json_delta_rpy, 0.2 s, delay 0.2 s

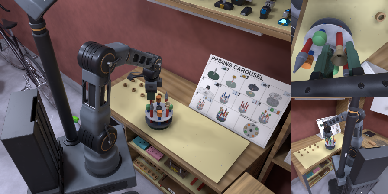R 337 224 156, -1 1 -100, 29 96 1, 25. Base. Camera 79 -675 922, 19 74 -64, 97 -26 -2

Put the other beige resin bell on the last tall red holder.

{"arm": {"grip": 0.39}}
